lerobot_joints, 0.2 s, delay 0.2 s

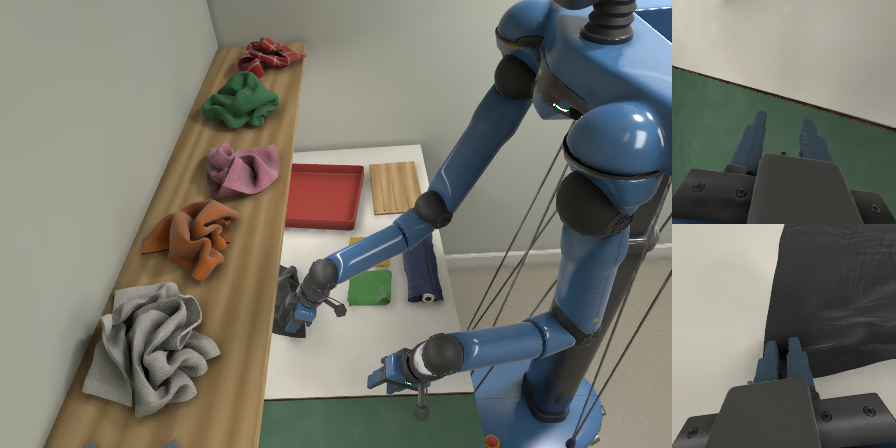R joints -28 31 56 -15 -62 32, 655 33 778, 47 0 -88, 0 -100 1, 12. L joints 20 -17 125 22 -82 -111, 427 252 847, 52 -21 -83, -85 0 -53, 39. Torso joints 661. Base. Camera 444 809 1855, 6 -73 -68, -100 -1 -8
{"right_j1.pos": -28.0, "right_j2.pos": 30.7, "right_j3.pos": 55.7, "right_j4.pos": -14.9, "right_j5.pos": -61.8, "right_j6.pos": 32.2, "right_grip.pos": 13, "left_j1.pos": 19.6, "left_j2.pos": -16.5, "left_j3.pos": 124.9, "left_j4.pos": 21.9, "left_j5.pos": -82.2, "left_j6.pos": -111.0, "left_grip.pos": 42, "t1.pos": 661.1, "forward.pos": 0.0, "left.pos": 0.0, "turn_left.pos": 0.0}

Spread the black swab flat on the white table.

{"right_j1.pos": -32.9, "right_j2.pos": 28.7, "right_j3.pos": 59.5, "right_j4.pos": -15.0, "right_j5.pos": -66.9, "right_j6.pos": 36.3, "right_grip.pos": 13, "left_j1.pos": 19.6, "left_j2.pos": -16.5, "left_j3.pos": 124.9, "left_j4.pos": 21.9, "left_j5.pos": -82.2, "left_j6.pos": -111.0, "left_grip.pos": 42, "t1.pos": 661.0, "forward.pos": 0.0, "left.pos": 0.0, "turn_left.pos": 0.0}
